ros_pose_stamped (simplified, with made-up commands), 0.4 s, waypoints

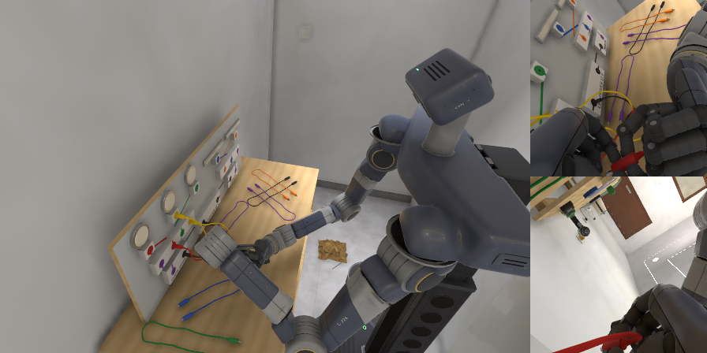R 500 150 203, 87 36 35, -39 92 0, 1, tips 18 34 106, 18 56 109, 6 44 65, -10 41 58, -21 40 52. L 510 150 190, 5 2 -100, -33 94 0, 1, tips 18 -35 106, 19 -57 107, 6 -45 62, -10 -43 56, -22 -42 51. Base. Camera 302 626 878, 16 -79 -59, -98 -21 2
right_pose: {position: {x: 0.5000, y: 0.1503, z: 0.2031}, orientation: {x: -0.111, y: 0.561, z: 0.163, w: 0.804}}
right_gripper: {position: 0.0006}
right_thumb: {thumb_x: 0.0179, thumb_y: 0.0341, thumb_z: 0.1062}
right_index: {index_x: 0.0184, index_y: 0.0559, index_z: 0.1091}
right_middle: {middle_x: 0.0064, middle_y: 0.0435, middle_z: 0.0646}
right_ring: {ring_x: -0.0095, ring_y: 0.0407, ring_z: 0.0576}
right_little: {little_x: -0.0213, little_y: 0.0405, little_z: 0.0519}
left_pose: {position: {x: 0.5098, y: 0.1504, z: 0.1903}, orientation: {x: -0.166, y: 0.986, z: 0.006, w: 0.025}}
left_gripper: {position: 0.0011}
left_thumb: {thumb_x: 0.0176, thumb_y: -0.0347, thumb_z: 0.1059}
left_index: {index_x: 0.0185, index_y: -0.0569, index_z: 0.1073}
left_middle: {middle_x: 0.0064, middle_y: -0.0447, middle_z: 0.0623}
left_ring: {ring_x: -0.0103, ring_y: -0.0431, ring_z: 0.0559}
left_little: {little_x: -0.0222, little_y: -0.0421, little_z: 0.0508}
base: {forward: 0.0000, left: 0.0000, turn_left: 0.000}

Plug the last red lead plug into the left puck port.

right_pose: {position: {x: 0.4998, y: 0.1498, z: 0.2036}, orientation: {x: -0.111, y: 0.561, z: 0.162, w: 0.804}}
right_thumb: {thumb_x: 0.0190, thumb_y: 0.0459, thumb_z: 0.0998}
right_index: {index_x: 0.0217, index_y: 0.0427, index_z: 0.1011}
right_middle: {middle_x: 0.0064, middle_y: 0.0446, middle_z: 0.0628}
right_ring: {ring_x: -0.0105, ring_y: 0.0416, ring_z: 0.0567}
right_little: {little_x: -0.0210, little_y: 0.0406, little_z: 0.0516}
left_pose: {position: {x: 0.5110, y: 0.1511, z: 0.1905}, orientation: {x: -0.166, y: 0.986, z: 0.006, w: 0.025}}
left_gripper: {position: 0.0029}
left_thumb: {thumb_x: 0.0176, thumb_y: -0.0330, thumb_z: 0.1057}
left_index: {index_x: 0.0185, index_y: -0.0589, index_z: 0.1071}
left_middle: {middle_x: 0.0064, middle_y: -0.0448, middle_z: 0.0627}
left_ring: {ring_x: -0.0104, ring_y: -0.0433, ring_z: 0.0559}
left_little: {little_x: -0.0216, little_y: -0.0417, little_z: 0.0512}
base: {forward: 0.0001, left: 0.0000, turn_left: 0.000}
